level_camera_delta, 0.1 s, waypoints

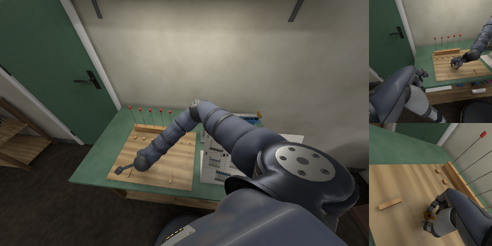R -225 667 314, -1 100 0, -41 -1 91, 13, tips 16 27 124, 15 67 125, 7 43 74, -10 40 66, -21 39 60. L -480 357 13, 49 87 4, 9 0 -100, 72, tips 15 12 123, 16 -105 124, 6 -43 74, -10 -40 66, -22 -39 60. Base. Head -35 47. Camera 690, 0 73 68, 100 0 0

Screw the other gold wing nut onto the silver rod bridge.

R501502501500500499491t499507500i501493500m500500500r500500500l500500499 L500500500500499501499t500500500i500500500m500500500r500500500l500500500 B500500500 E503500
